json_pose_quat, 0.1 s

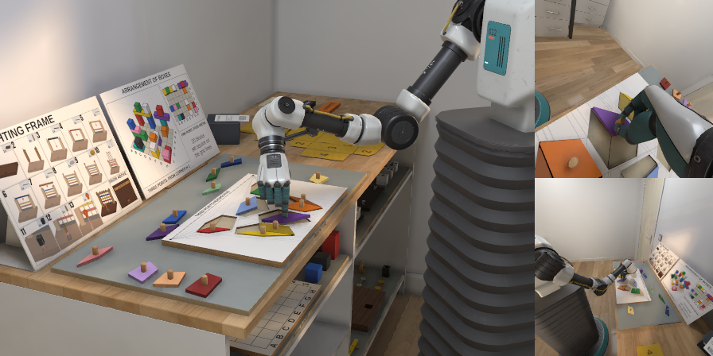R 519 -127 914, -8 8 -99, 29 96 5, 1, tips 16 34 124, 16 56 126, 6 44 65, -10 42 58, -22 41 52. Base. Camera 1011 1347 1567, -27 -90 -34, -96 29 0
{"arm": {"position": [0.519, -0.127, 0.914], "rotation": [0.046, -0.146, -0.988, -0.032], "gripper": 0.001, "thumb": [0.016, 0.034, 0.124], "index": [0.016, 0.056, 0.126], "middle": [0.006, 0.044, 0.065], "ring": [-0.010, 0.042, 0.058], "little": [-0.022, 0.041, 0.052]}, "base": [0.000, 0.000, 0.000]}

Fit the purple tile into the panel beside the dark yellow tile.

{"arm": {"position": [0.522, -0.125, 0.912], "rotation": [0.038, -0.145, -0.988, -0.028], "gripper": 0.000, "thumb": [0.015, 0.041, 0.122], "index": [0.017, 0.048, 0.123], "middle": [0.006, 0.044, 0.064], "ring": [-0.010, 0.043, 0.057]}}
